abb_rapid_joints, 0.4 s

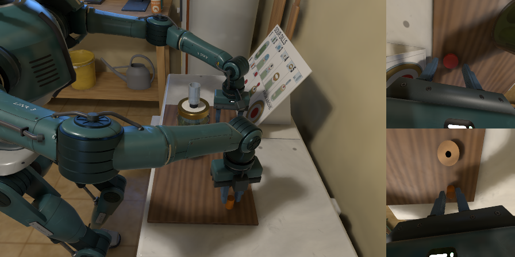R joints 91 26 -110 62 -80 74 113, 588 -203 48, 0 -1 -100, 98 20 0, 25. L joints 82 11 -92 48 -93 82 -55, 602 104 48, 0 1 -100, -100 5 0, 59. Torso joints 417. Base. Camera 483 -623 608, 0 78 -63, 100 3 4
T_ROB_R: MoveAbsJ [90.8,25.7,-109.8,61.5,-80.5,73.5,113.0], vmax, fine, tool0;
T_ROB_R: g_MoveTo 25.3;
T_ROB_L: MoveAbsJ [82.2,11.0,-92.4,48.3,-93.4,82.4,-55.2], vmax, fine, tool0;
T_ROB_L: g_MoveTo 58.8;
Set_torso [416.8];
Set_base [0.0,0.0,0.0];

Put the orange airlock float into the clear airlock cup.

T_ROB_R: MoveAbsJ [90.9,25.7,-109.8,61.6,-80.4,73.6,113.1], vmax, fine, tool0;
T_ROB_R: g_MoveTo 0.4;
T_ROB_L: MoveAbsJ [82.2,10.9,-92.4,48.2,-93.3,82.4,-55.2], vmax, fine, tool0;
Set_base [-0.2,0.0,0.0];
